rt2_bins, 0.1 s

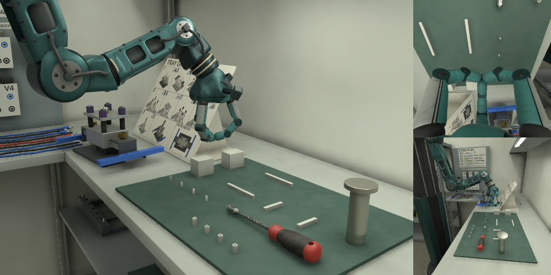R 470 103 121, 1 -1 -100, -97 26 -1, 5, tips 0 -12 135, 9 5 136, -9 5 136. Base. Camera 197 -730 361, 29 92 -26, 95 -30 0

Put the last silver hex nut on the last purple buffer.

0 120 145 131 128 128 142 255 128 128 128 128 128 128 128 127 128 128 128 128
